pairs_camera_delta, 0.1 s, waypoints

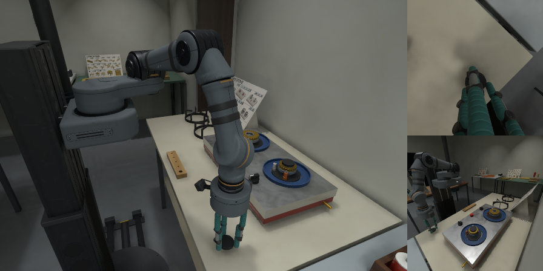R 65 299 641, -1 89 45, 19 44 -88, 43. Base. Camera 588, 1 -89 -45

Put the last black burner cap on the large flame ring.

position x=-1 y=-8 z=-3 rotation rx=-0.5 ry=+0.1 rz=-0.2 grip=-9 | base forward=+0 left=+0 turn_left=+0.0
